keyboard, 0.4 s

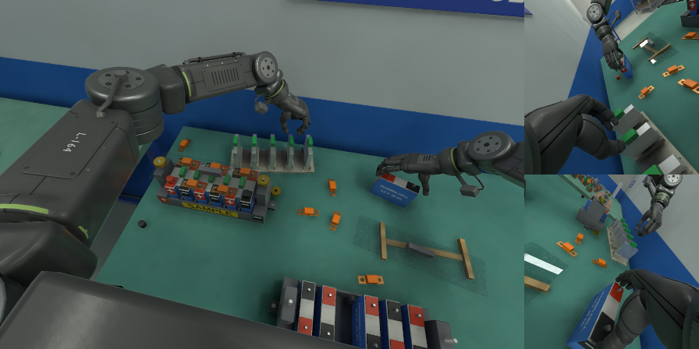R 372 540 346, -1 100 0, -85 0 53, 81, tips 12 -22 97, 18 101 97, 4 101 98, -10 102 95, -24 98 77. L 87 482 489, 0 100 0, -100 0 1, 23, tips 13 -22 105, 20 -57 105, 5 -57 105, -9 -34 56, -18 -33 50. Base. Head 12 55. Camera 1469, 0 82 57, 100 0 0

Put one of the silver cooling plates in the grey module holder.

R> f4 thumb 0 5 3 index 0 -8 5 middle 0 -9 6 ring 0 -10 6 little 1 -6 6 L> a1 f19 s6
